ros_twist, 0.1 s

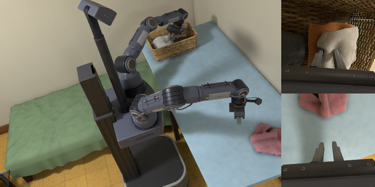R 499 -422 972, 0 1 -100, -42 -91 -1, 20. L 450 554 875, -56 0 -83, -83 0 56, 26. Base. Camera 19 -1312 2201, 4 73 -68, 94 -25 -22

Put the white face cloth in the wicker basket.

right_twist: {linear: {x: 0.000, y: 0.000, z: 0.000}, angular: {x: 0.00, y: 0.00, z: 0.00}}
right_gripper: {position: 0.020}
left_twist: {linear: {x: 0.054, y: 0.000, z: 0.065}, angular: {x: 0.00, y: 0.00, z: 0.00}}
left_gripper: {position: 0.026}
cmd_vel: {linear: {x: 0.000, y: 0.000}, angular: {z: 0.00}}
